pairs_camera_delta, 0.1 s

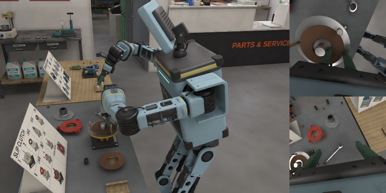R -281 -107 1581, -53 77 36, -4 -45 89, 110. L -183 158 1395, -3 90 44, 97 -8 23, 35. Base. Camera 855, 2 -90 -44

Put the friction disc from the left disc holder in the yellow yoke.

R: position x=-28 y=+19 z=+4 rotation rx=+0.0 ry=+0.1 rz=+0.9 grip=-32 | L: position x=+0 y=-2 z=-1 grip=+15 | base forward=+0 left=+0 turn_left=+0.0
